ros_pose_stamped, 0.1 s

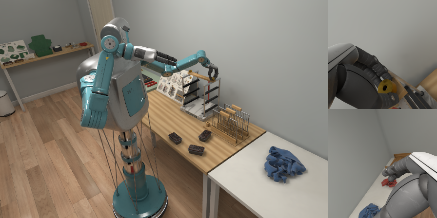R 418 -197 1549, 35 80 -49, 92 -39 1, 96, tips 15 -12 123, 21 106 124, 4 106 125. L 459 578 1124, 0 0 -100, -55 -84 0, 20, tips 18 -29 124, 24 -64 125, 6 -63 124. Base. Camera 803 -1036 1871, -37 77 -52, 92 39 -8
right_pose: {position: {x: 0.4180, y: -0.1969, z: 1.5493}, orientation: {x: -0.719, y: -0.479, z: -0.423, w: 0.274}}
right_gripper: {position: 0.0960}
right_thumb: {thumb_x: 0.0150, thumb_y: -0.0120, thumb_z: 0.1231}
right_index: {index_x: 0.0212, index_y: 0.1056, index_z: 0.1243}
right_middle: {middle_x: 0.0040, middle_y: 0.1063, middle_z: 0.1253}
left_pose: {position: {x: 0.4593, y: 0.5782, z: 1.1244}, orientation: {x: -0.958, y: 0.285, z: 0.000, w: 0.001}}
left_gripper: {position: 0.0200}
left_thumb: {thumb_x: 0.0182, thumb_y: -0.0287, thumb_z: 0.1242}
left_index: {index_x: 0.0243, index_y: -0.0642, index_z: 0.1250}
left_middle: {middle_x: 0.0055, middle_y: -0.0633, middle_z: 0.1244}
base: {forward: 0.0000, left: 0.0000, turn_left: 0.000}

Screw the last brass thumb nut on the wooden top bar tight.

right_pose: {position: {x: 0.4190, y: -0.1964, z: 1.5490}, orientation: {x: -0.719, y: -0.479, z: -0.423, w: 0.274}}
left_pose: {position: {x: 0.4597, y: 0.5799, z: 1.1234}, orientation: {x: -0.943, y: 0.332, z: -0.004, w: 0.003}}
left_gripper: {position: 0.0050}
left_thumb: {thumb_x: 0.0172, thumb_y: -0.0587, thumb_z: 0.1122}
left_index: {index_x: 0.0217, index_y: -0.0491, index_z: 0.1200}
left_middle: {middle_x: 0.0055, middle_y: -0.0500, middle_z: 0.1195}
